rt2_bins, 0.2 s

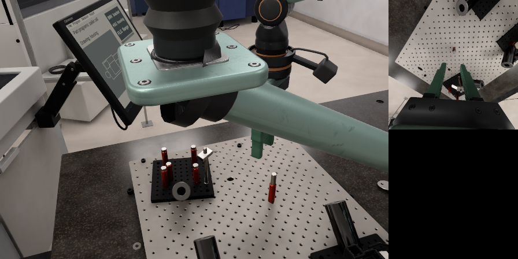R 251 265 123, 0 0 -100, -61 79 0, 35. Camera -159 494 454, 82 -21 -54, -28 -96 -5

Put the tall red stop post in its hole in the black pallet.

0 117 119 119 128 128 150 143
